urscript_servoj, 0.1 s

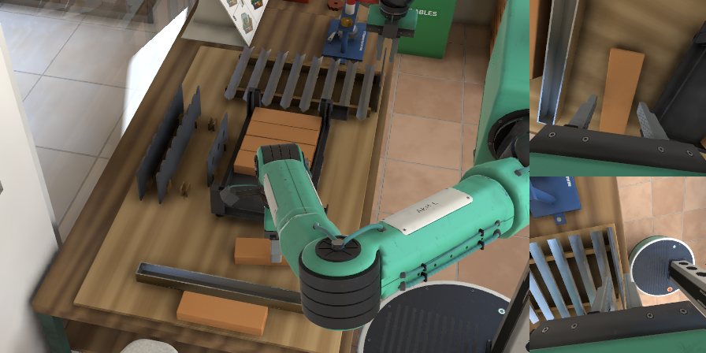R joints 105 78 -108 139 -91 85 -34, 372 -324 121, 0 0 -100, -100 -9 0, 20. L joints 104 56 -119 122 -93 71 -99, 472 262 54, 0 0 -100, 27 -96 0, 66. Torso joints 640. Base. Camera 252 1129 1121, 19 -68 -71, -96 -29 2
servoj([1.8260, 1.3551, -1.8793, 2.4315, -1.5886, 1.4919, -0.5930]) # right
rq_move(210) # right
servoj([1.8071, 0.9736, -2.0814, 2.1346, -1.6252, 1.2362, -1.7342]) # left
rq_move(103) # left
set_torso([0.640])
set_base([0.000, 0.000, 0.0000])

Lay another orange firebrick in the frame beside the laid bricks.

servoj([1.7795, 0.9666, -2.0889, 2.1251, -1.6531, 1.2148, -1.7303]) # left
